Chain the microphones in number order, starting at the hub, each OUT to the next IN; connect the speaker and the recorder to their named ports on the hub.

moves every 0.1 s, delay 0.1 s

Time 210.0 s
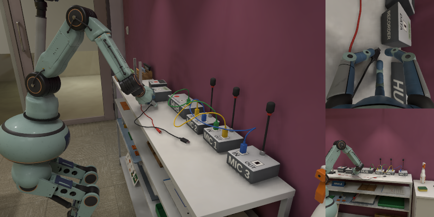C521 R488601549535556575590459489028t500478647i519511647m481511647e414499523

hold
R500502500
hold
Rm499499500
Rt500498501
Rt500504501i495497500m504496500
Rm504497500
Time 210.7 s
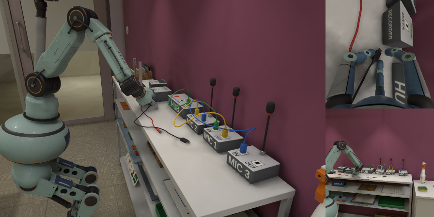C521 R488602549535556575590459489026t500479646i519511647m482511647e415500524

Rt500505500i495497500m504497500
Rt500501499i498499499m502498499
Rt500504497i494497496m506495496
Rt500506497i493496496m509494495
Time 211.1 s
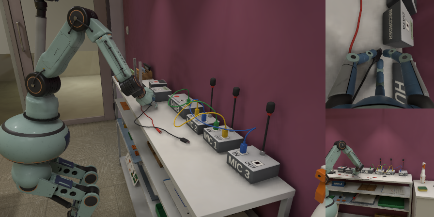C521 R488602549535556575590459489017t500483646i514508646m485510647e416500523

Rt500504498i497498498m504496497
R500501500m503496498
Rt500503499m502495499
R500501500
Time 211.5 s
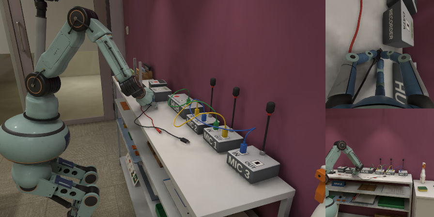C521 R488603549535556575590459489013t500484646i509505644m487510646e416500523

Rm503495498
R500502500t500503499i499500500m505494497
Rt500504498i498499499m506493496
Rt500505498i497498499m507492496
Rt500506498i496498498m508492495
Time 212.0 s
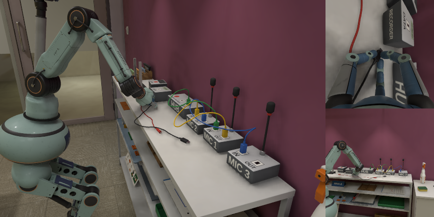C521 R488603549535556575590459489012t500485645i509505643m486510646e416500523

Rt500507497i496497497m509491494
R501500500m510490494
R501497500i498499499m509490494
R501493500t500505498i501501501m507491496
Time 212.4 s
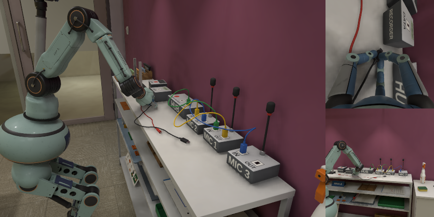C521 R488603549535556575590459489008t500485646i505502641m488510646e416500523

R500488500t500503499i505503503m502493498
R500485500t500502499i506503503m501494498
R500485500m501494498
R500488500
